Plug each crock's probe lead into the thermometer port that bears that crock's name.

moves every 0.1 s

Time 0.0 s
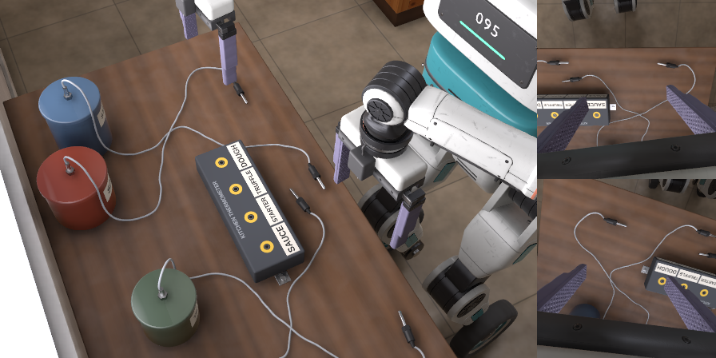C556 R471727472500600500556500417128e499671540 L536722386500600500555500417128e600657345

R500500500500500500460 L500500500500500500460
R500502501500504500460 L501502498500496500460
R501505503500510501460 L503506496500491501460
R503509506499520502500 L506511492499480501460
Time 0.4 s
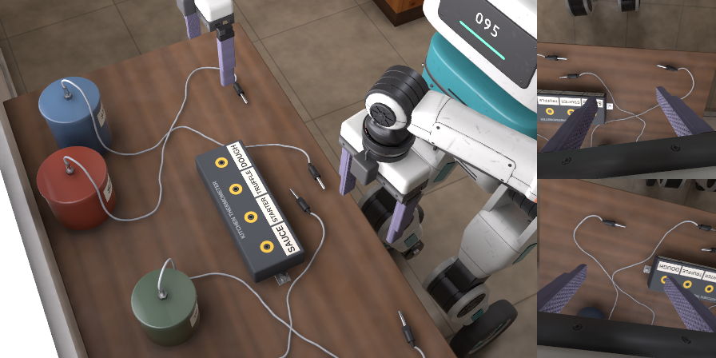C556 R471729472499600500546500411116e500671541 L537723384499600500564500423085e601658345

R505512509499533502460 L509515488498468501460
R505514512499542502460 L510517485497459502464
R505514511500547503460 L511517484497453502500e512496496
R505513511501550504476 L511515484496450501500
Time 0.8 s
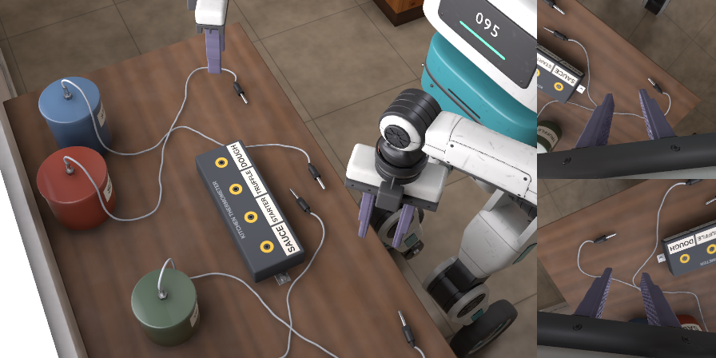C556 R473734477495600500493500400047e502674546 L541730379498600495594500467041e606658342

R505512511501551504500e503500505 L510513486496450500500
R504511510501551503500e501499501 L509512487496450500500
R504510509502551503500e499499498 L509511487496450499500
R504509509503551502500e498500497 L509511487496450498500
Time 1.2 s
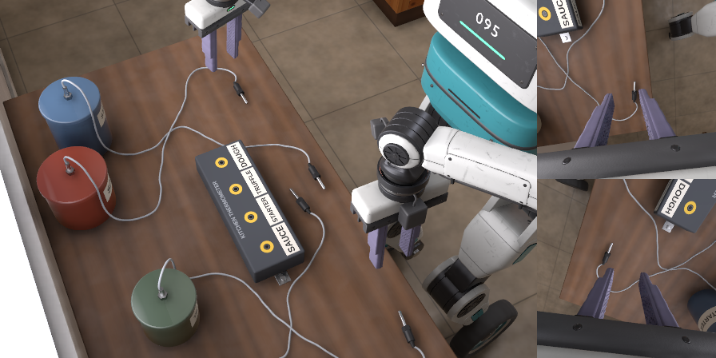C556 R475739481493599508426500433042e503674547 L545735373505599490591500540041e606656342

R504509509503551502500e497500495 L509511487497450497500
R504509509503551501500e497500495 L508511488497450497500
R504509508504551500500 L508511489497450497500
R504509508504551500500 L508511489498450496500
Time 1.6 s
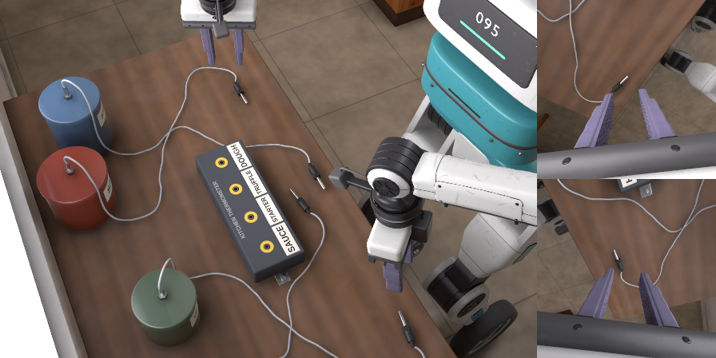C556 R477743485503599517401501513042e501675545 L549741367517598495530500595041e605656343

R503508508504551500500 L508511489499450496500e504504497
R503508508503551499500 L507511490500450496500e507503496
R504509508502551498500 L507510490501450496500
R503509507502551497500 L507512490501450496500
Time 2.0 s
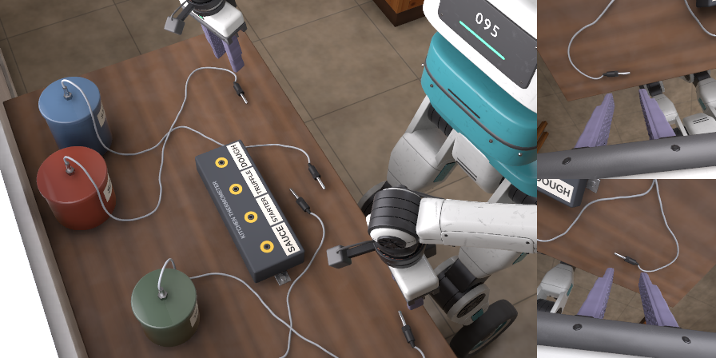C556 R478747489517598513438500578042e501677546 L553745362522597511456499590041e608658341

R503509507502551497500e506503511 L507513490501450497500
R503510507502550497500 L506514491502450497500e525515486
R503511507501550497500 L506515492503450498500e530520485
R503512506500551496500 L506518492503451498500e534522486
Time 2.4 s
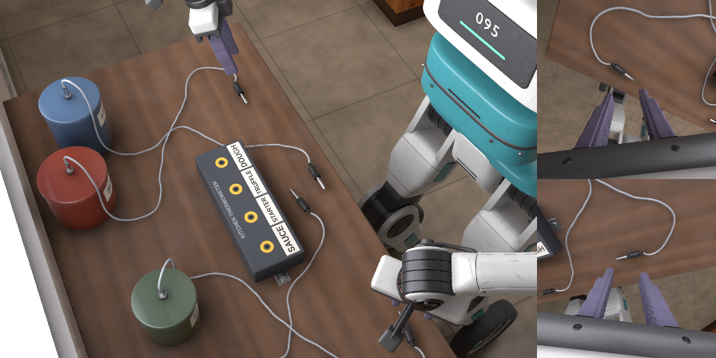C556 R479752492527596498509500600042e505679552 L555752358510596528406500535041e618665335

R503512506499551497500 L505520493504452499500
R503514506498550497500 L504521495503458500500e532517492
R503515505498548497500 L503521496503467500500e527518494
R502516504498543498500 L501518498502479500500e517515496
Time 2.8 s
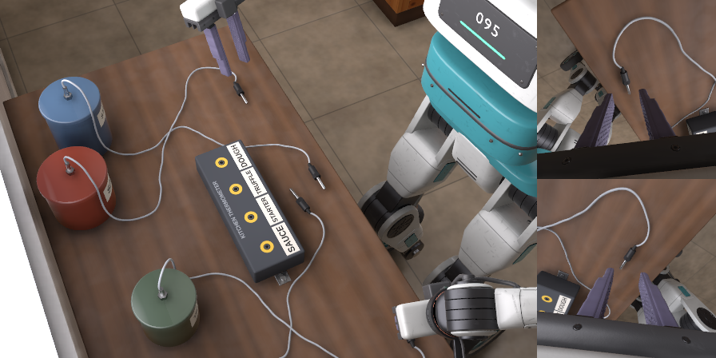C556 R480758494522595476574500568042e515684564 L557761356493594534402500479041e632673331

R501516503498536498500 L501515498500491500500e504507499
R501515502499524499500 L500510499e499502500
R500513501500510500500 L499503500500500500500
R500508500500502500500 L500500500
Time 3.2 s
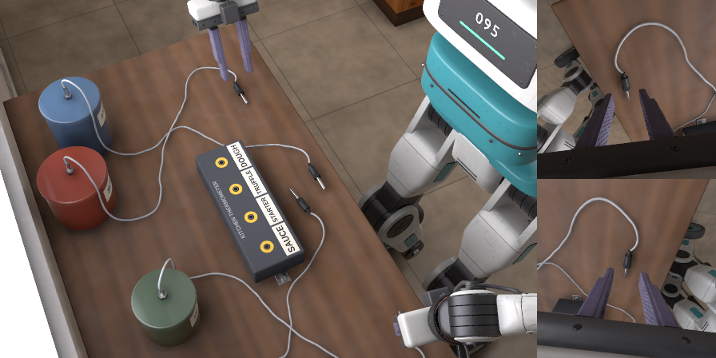C556 R481764495514594469590500543042e521687570 L557764356491594533403500474041e633675331

hold
hold
L500501500
R500500500 L500507500
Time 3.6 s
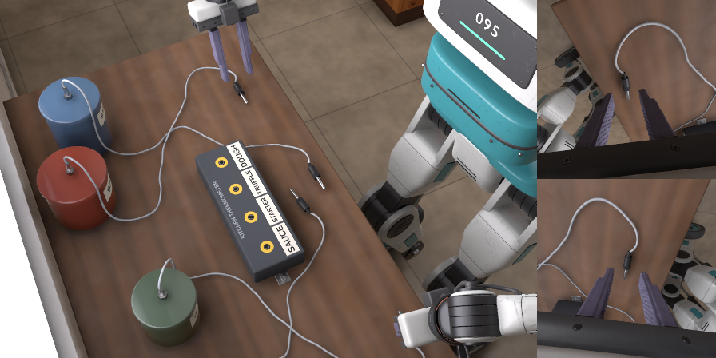C556 R481764495515594469590500543042e521687569 L557765356491594533403500475041e633675331

L500515500
L500521500
L499523499500499500500
L500519500
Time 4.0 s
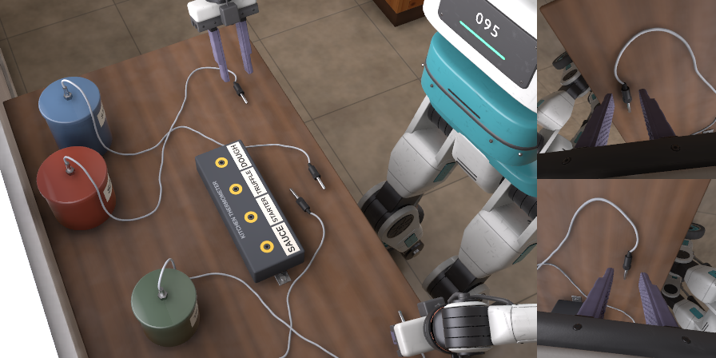C556 R481764495515594469590500544042e521687569 L557774356491594533403500474041e631678331

L500511500
L500505500
hold
L500500500
L500499500500500500460
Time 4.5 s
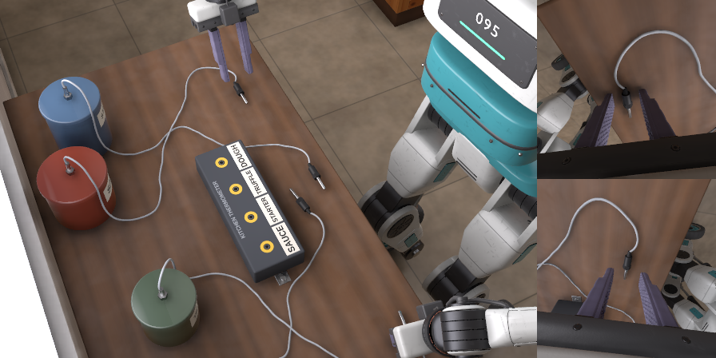C556 R481764495515594469590500544042e521687569 L557776356491594533403500474041e630679331

L500499500500500500460
L500500500500500500460
hold
L500500500500500500462
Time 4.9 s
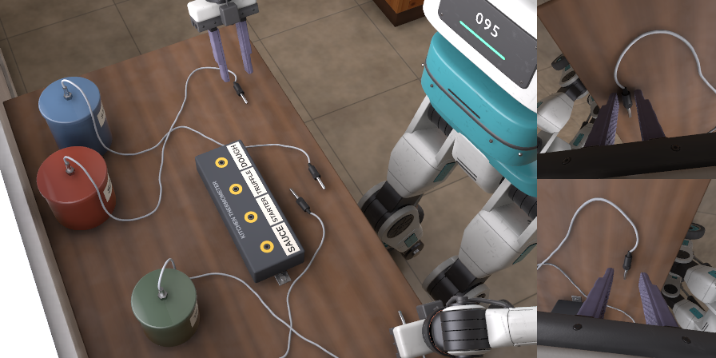C556 R481764495515594469590500544042e521687569 L557776356491594533403500474016e630679331

hold
hold
hold
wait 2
L499493500
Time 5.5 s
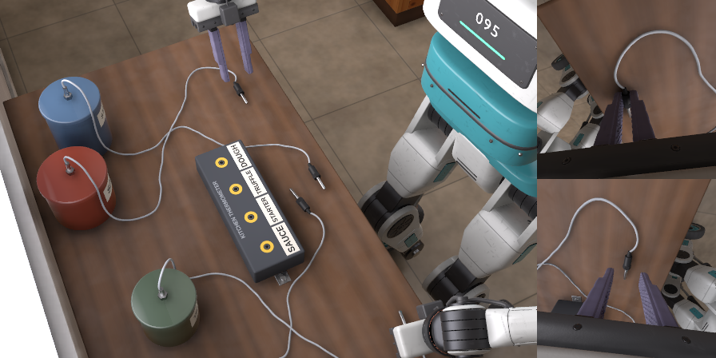C556 R481764495515594469590500544042e521687569 L557776356491594533403500474012e630679331

L497484500500501500500
L490473500498508500500
L484467501496517499500
L477466502493523499500
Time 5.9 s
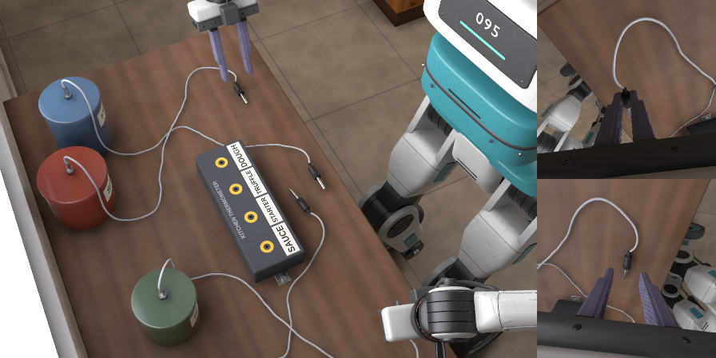C556 R481764495515594469590500544042e521687569 L552763356497595530400500491012e627675331

L473469503489526499500
L471472505487527501500
L470476507487527503500e464480516
L470479508487527504500e469480517
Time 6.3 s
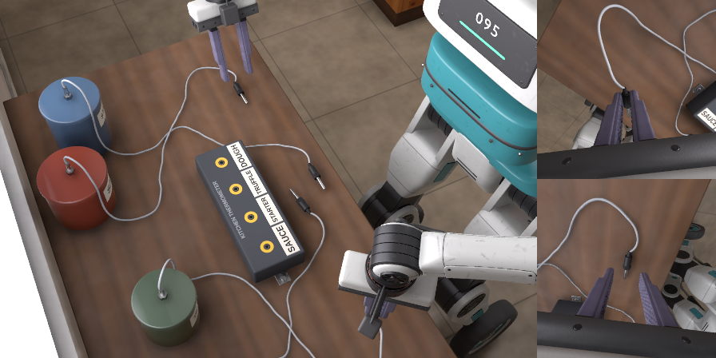C556 R481764495515594469590500544042e521687569 L539752359504599511405500531012e610667337

L470480509487527506500
L470482511488527507500
L471483512489527508500
L472485513489527510500
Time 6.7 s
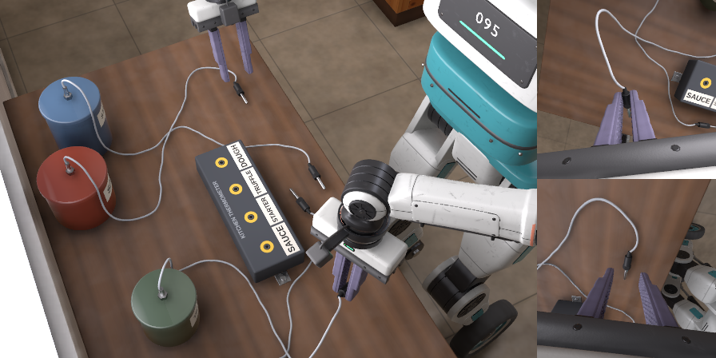C556 R481764495515594469590500544042e521686569 L526744363494600493426500567012e600661344

L472485515490527512500
L473486516491527512500
L474488517492527513500
L475489518494527514500e506496498
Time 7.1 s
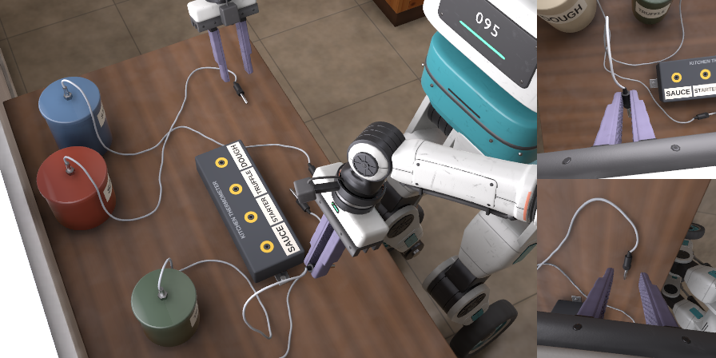C556 R481764495515594469590500544042e521686569 L514738371471595487459500591012e598658346

L476489519496527515500
L477489520497527515500
L478491521498527516500
L479491522500527517500
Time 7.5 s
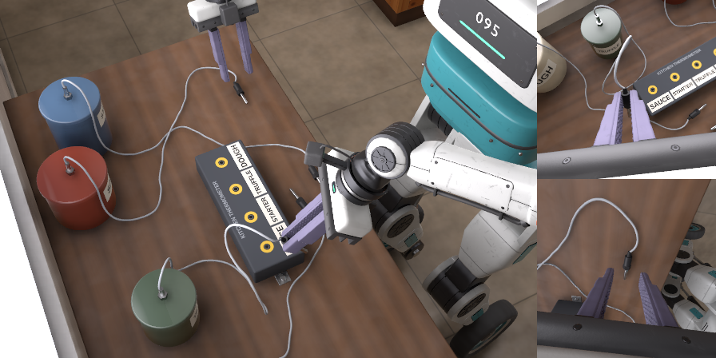C556 R481764495515594469590500544042e521686569 L504734379447585499499500600012e602659343

L480491523502527517500
L480492523503526517500
L481494525505526517500e508524490
L482495527507526517500
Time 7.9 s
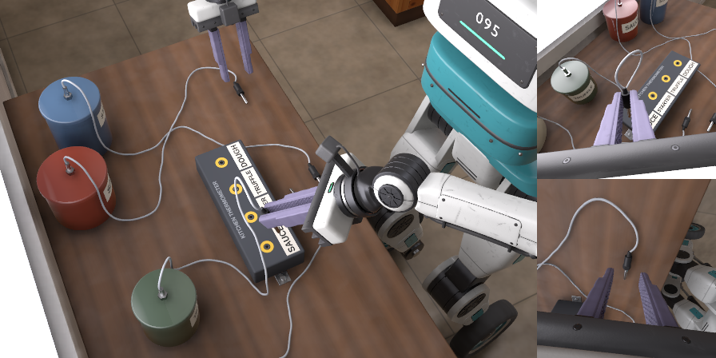C556 R481764495515594469590500544042e521686569 L497731389434571524533499594012e607669338

L482494528508524517500e499546493
L481495532510518519500e496555496
L480498538512512520500
L481503545511506516500
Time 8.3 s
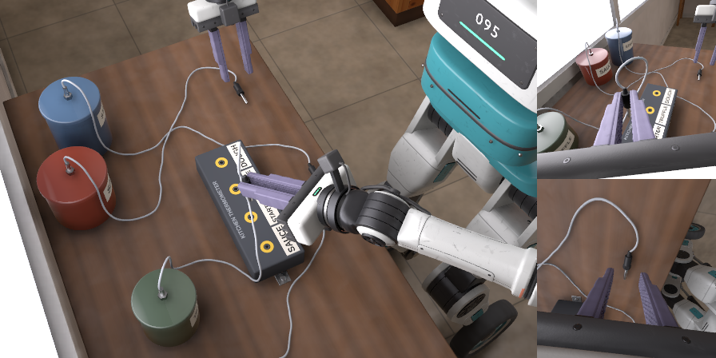C556 R481764495515594469590500544042e521687569 L487729405427543553559499581012e605690337

L482508548507501511500
L488517543504500506500e473502515
L495525533e484524513
L497531523e493543513
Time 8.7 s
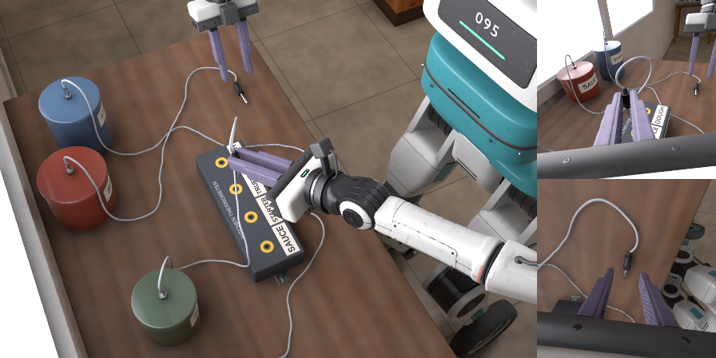C556 R481764495515594469590500544042e521687569 L483738422425535556560499580012e595697343

L497534513e496537512
L497535506e497523509
L498528501e498513506
L499517499e499506503
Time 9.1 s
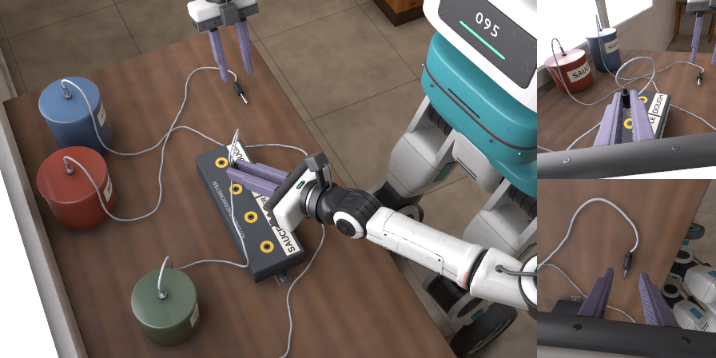C556 R481764495515594469590500544042e521686569 L482751425425534556559500580012e593709347

L500508499e499502501
Le500501500
hold
hold
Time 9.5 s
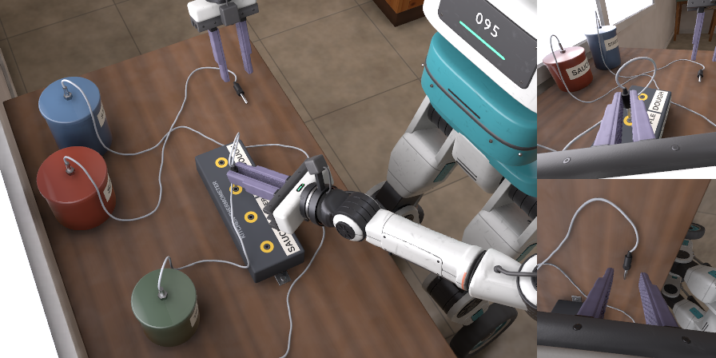C556 R481764495515594469590500544042e521687569 L482752425425535556559500580012e593709347

L500502499
L499504499500500501500
L499506500
L500507500
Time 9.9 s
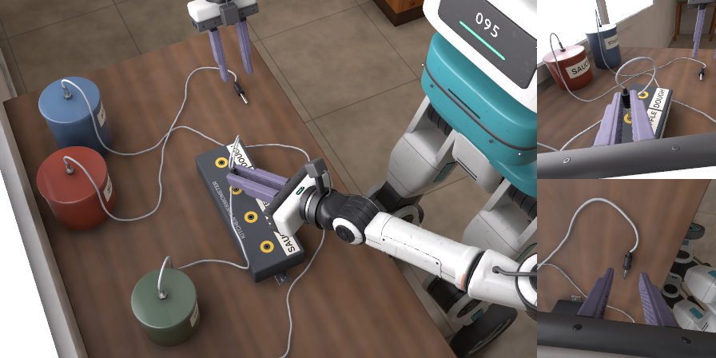C556 R481764495515594469590500544042e521687569 L481754424424534556559500580012e593710347

L500509500
L500511500
L500513500
L500514500
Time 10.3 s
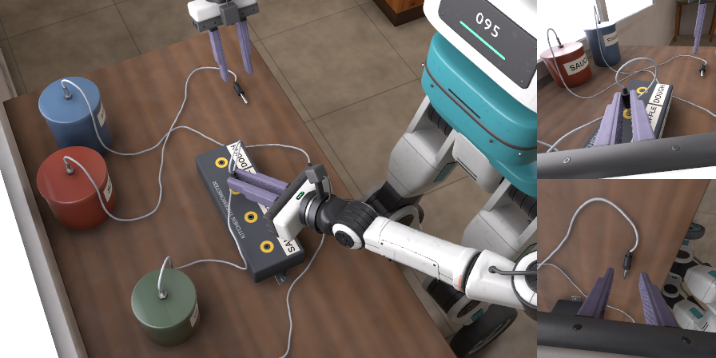C556 R481764495515594469590500544042e521687569 L481757425424533556560500580012e592710348

L500518500
L500518499
L500523499
L500526499
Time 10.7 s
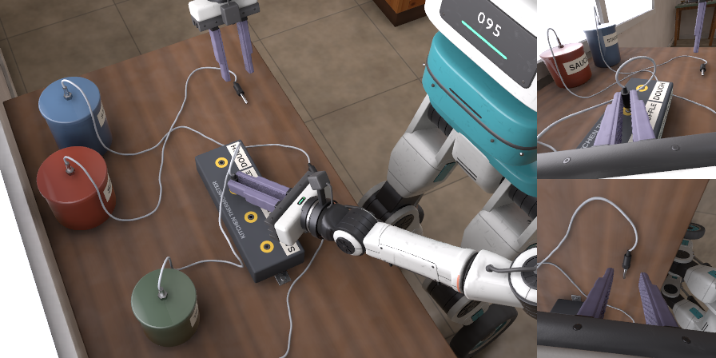C556 R481764495514594469590500544042e521687569 L481759425423530557560501580012e591710349

L500527499
hold
hold
L500512500
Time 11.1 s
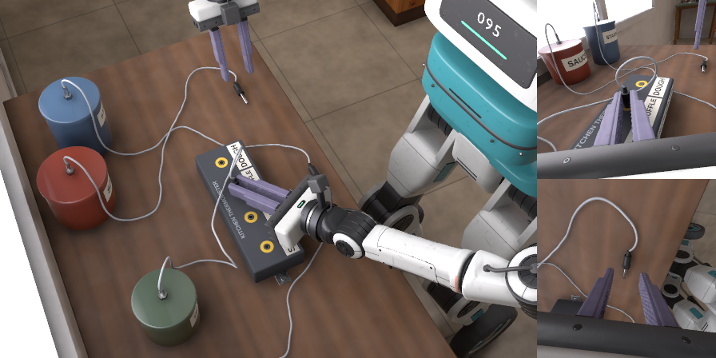C556 R481764495515594469590500544042e521687569 L481762424423530557560501580012e591711350

L500508500
L500503500
L500499500
hold
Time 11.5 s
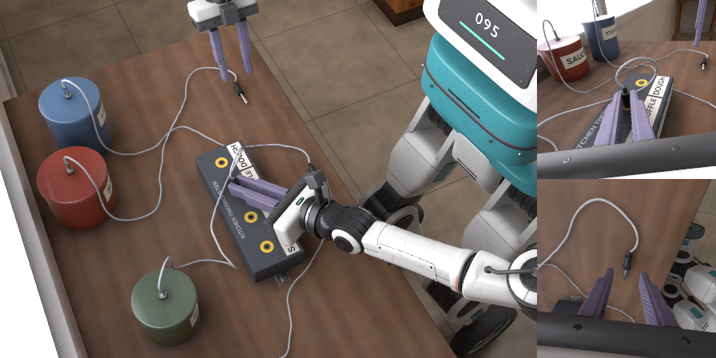C556 R481764495515594469590500544042e521687569 L481762424424534556560500580012e591711349

L500498500
hold
hold
L500498500500500500513
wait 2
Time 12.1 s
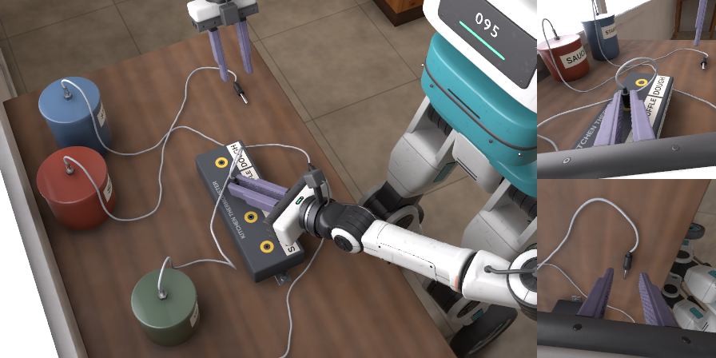C556 R481764495515594469590500544042e521687569 L481762424425535556560500580012e591711349

hold
hold
hold
hold
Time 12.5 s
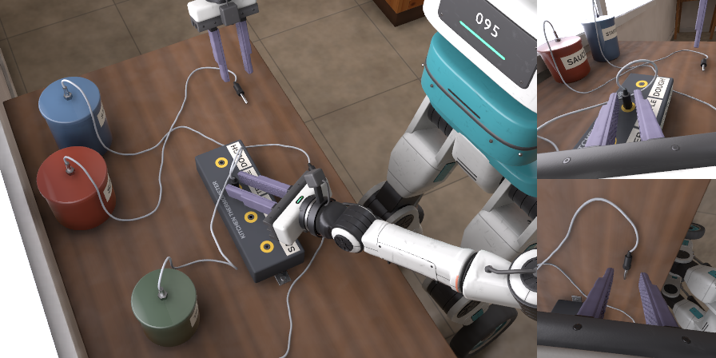C556 R481764495515594469590500544042e521687569 L481761424424534556560500580025e592711349

hold
L500501500
hold
hold
L500501500
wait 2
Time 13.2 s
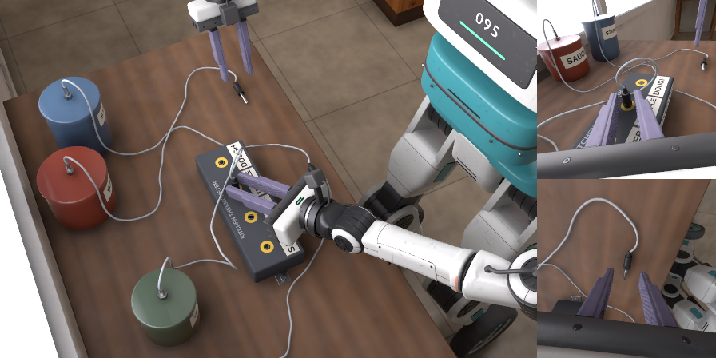C556 R481764495515594469590500544042e521687569 L481762424424534556559500580025e591711349

hold
R500507500 L504497496
R500515500 L511493491
R500521501 L519486482499500498500
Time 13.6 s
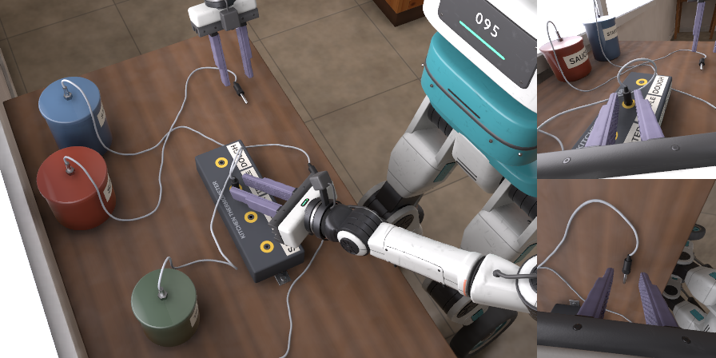C556 R481767495515594469590500544042e520687569 L483760423424534556559500580025e594710347

R499523501 L526479475497500495500e522471477
R500519501 L528473468494498492500e526460475
R500512500500500500460 L529471465493496490500e527456478
R500505500500500500460 L528471462492495489500e527451482
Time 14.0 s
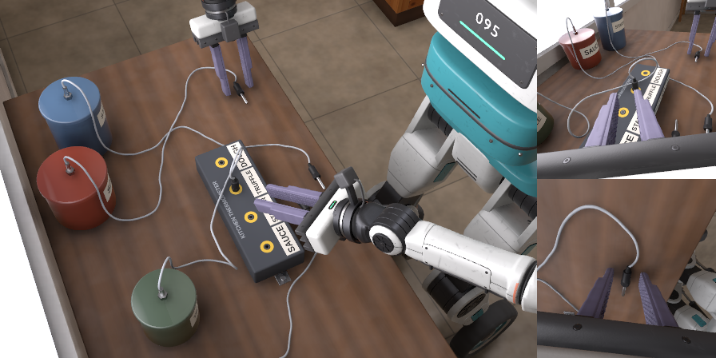C556 R481776495515594469590500544042e519687568 L497748407427548549556500583025e605696337

R500501500500500500460 L528472460492495488535
L527474458492494488500
R500500500500500500462 L528476456493494488500
L528478454494494488500
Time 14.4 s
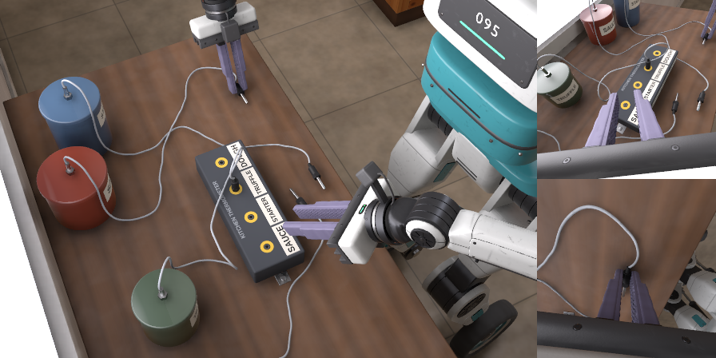C556 R481776495515594469590500544013e519687567 L509737389433565536548500588025e619680332

L528481453495494489500
L528484452495495490500
L528487450495496491500e529490499
L527490449496496492500
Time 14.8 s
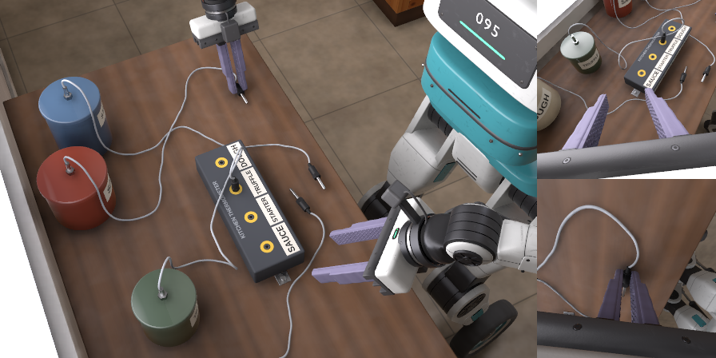C556 R481776495515594469590500544013e518687567 L521730368441576527541501591060e633675331

L526493452497496493500
L522496458498497494500
L518498466498498496500
L512499477
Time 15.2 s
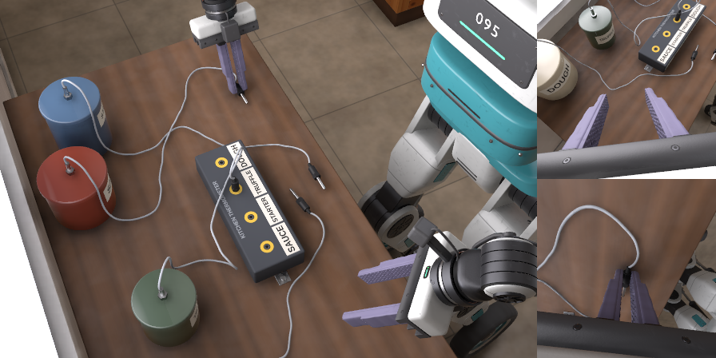C556 R481776495515594469590500544013e519687567 L531729351445581522538500593060e642675331

L507499487
L503500494500499499500
hold
hold
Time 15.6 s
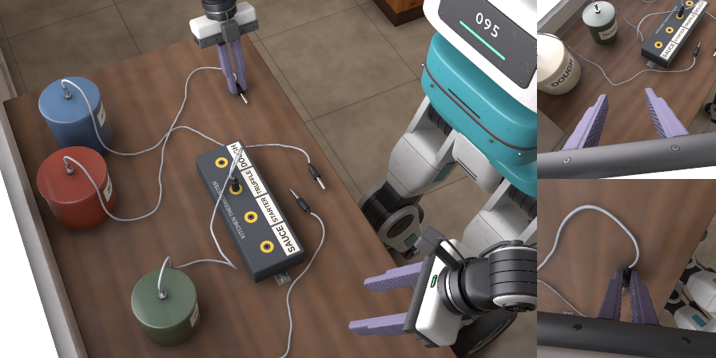C556 R481776495515594469590500544013e519687567 L532728349445581522537500593060e644676331

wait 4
L500499500
hold
hold
hold
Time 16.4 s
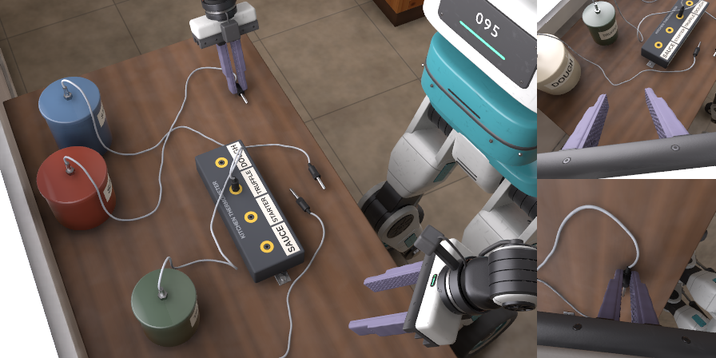C556 R481776495515594469590500544013e519687567 L532728349445581522537500593060e644676331

R499493500
R499483498
R496469493500498500500
R492458487501496501500
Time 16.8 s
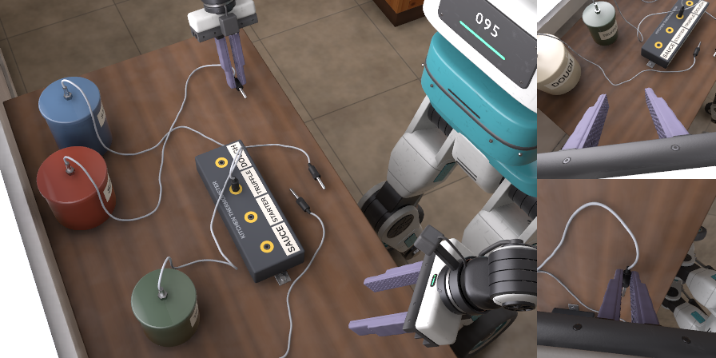C556 R480771494515594469590500544013e519687568 L532728349445581522537500593060e644676331

R489454479505492503500
R486455472509489505500e471481470
R485459466511487506500
R485463461511486507500
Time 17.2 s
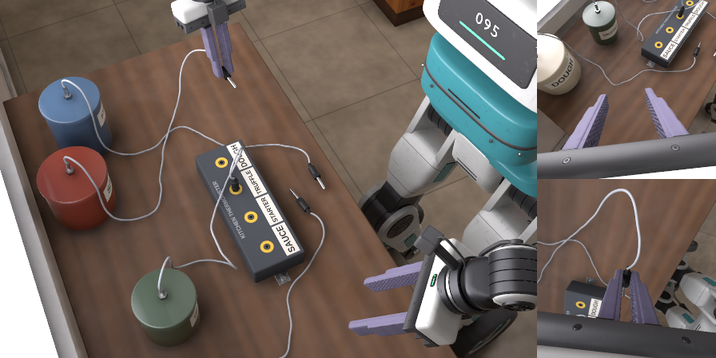C556 R474749482513598482582500558013e508679556 L532728349446581522537500593060e644676331

R488469458511485509500
R490472456511484511500
R492475454510483512500
R495477452510483512500
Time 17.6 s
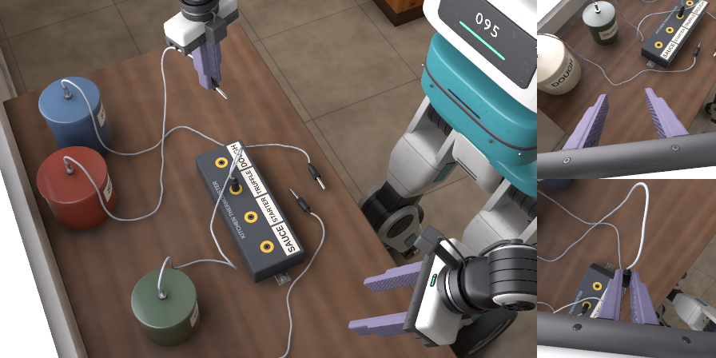C556 R470736463500600501565500576013e497669533 L532728349446581522537500593060e644676331

R498480452509483513500
R501482452509482515500
R504485452508482516500 L500500500
R507487452507482517500e506481451
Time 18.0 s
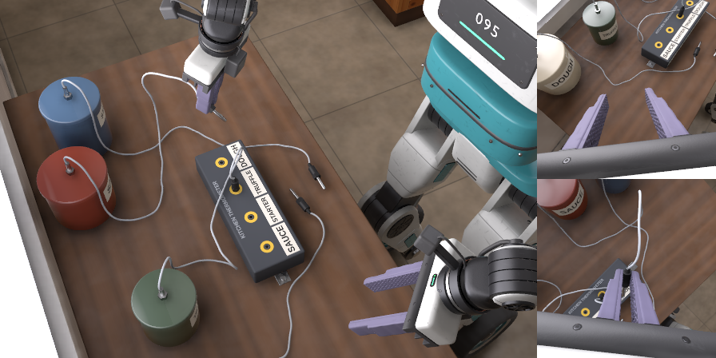C556 R470728442477596512543500590013e495660509 L532728349446581522537500593060e644676331

R511489453506481518500
R514490455505480518500
R516493456504481519500
R517495457502481519500
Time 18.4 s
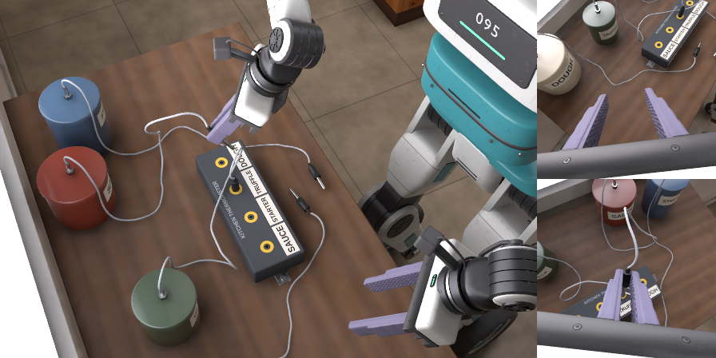C556 R476724422448585508516500599013e500654490 L532728349446581522537500593060e644676331

R520498459501480520500
R522501462500479520500
R523504465498479520500e515496471
R523508468496480521500e515499471
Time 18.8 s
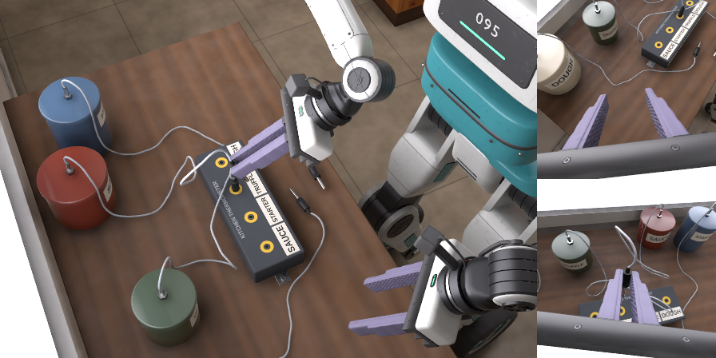C556 R485724406425565489485500599013e507652476 L532728349446581522537500593060e644675331

R523515473495480521500
R522523477494481519500
R518533482494486515500
R512542488495492511500
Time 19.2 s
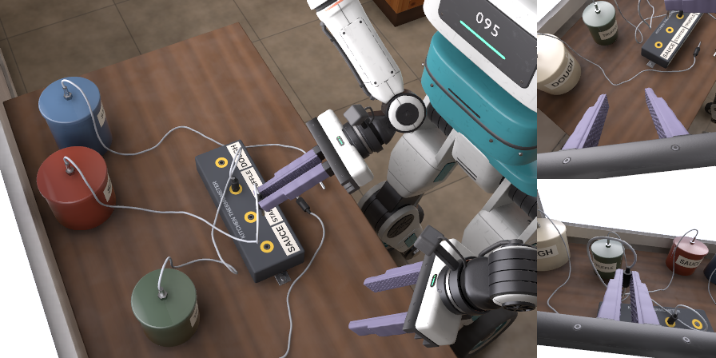C556 R495734396416540463460500592013e512659462 L532728349446581522537500593060e644675331

R506543493497496506500e509535474
R502537497
R499525499
R499515500
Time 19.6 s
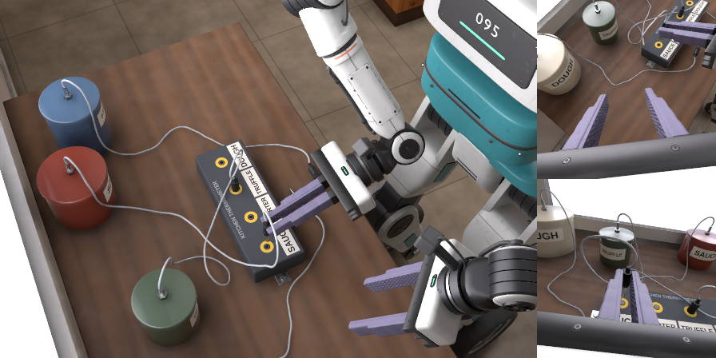C556 R496750393415534459457501590013e515672454 L532728349445581522537500593060e644676331

R499507500
R500503500
hold
hold
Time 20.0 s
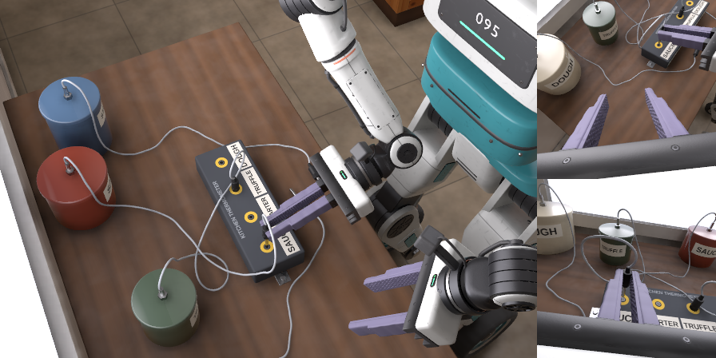C556 R496752393416535459457501590013e515673454 L532728349445581522537500593060e644676331

hold
R500501500500500501500
R500503500
R500505500
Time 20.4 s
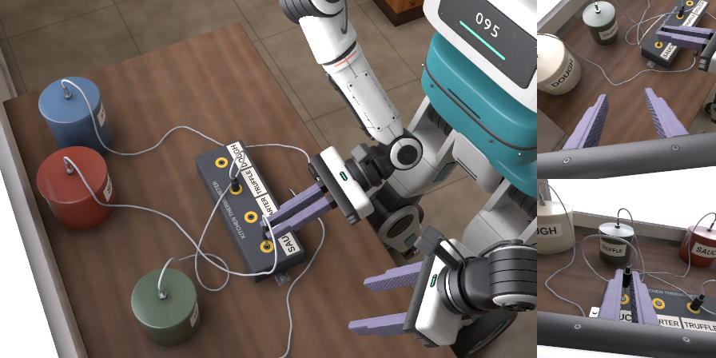C556 R496753393415534459457500590013e515674454 L532728349445581522537500593060e644676331

R500506500
R501510500
R501513500e500514498
R500514500e498517500
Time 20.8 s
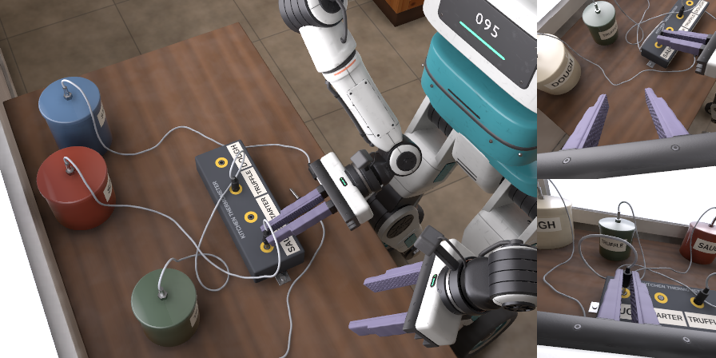C556 R496757394415533459457500590013e515678453 L532728349446581522537500593060e644676331

R500514500e497518502 Le499498500
R500515500e499516500
R500517500e500514499 Le499498500
R500519500
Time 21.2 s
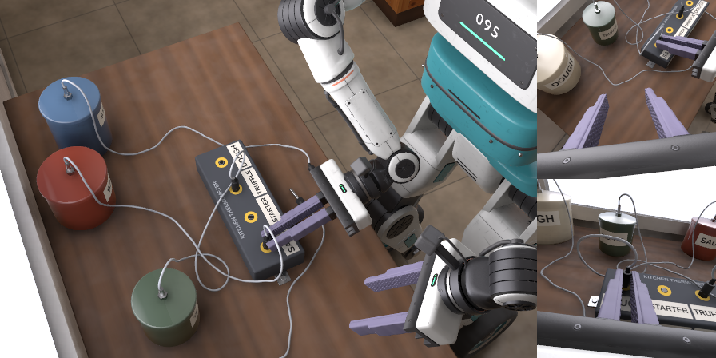C556 R496762394414532459457500590013e514684453 L532728349445581522537500593060e644676331

R500518500
R500518500
hold
R500519500503499495500
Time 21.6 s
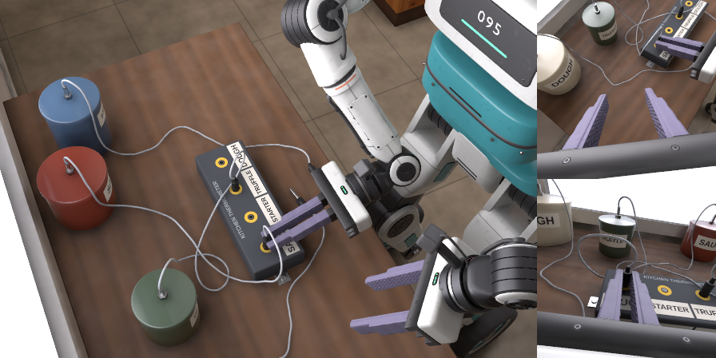C556 R496762394413528459457500590013e515686452 L532728349445581522537500593060e644675331

hold
R500518500
R500513500
R500508500
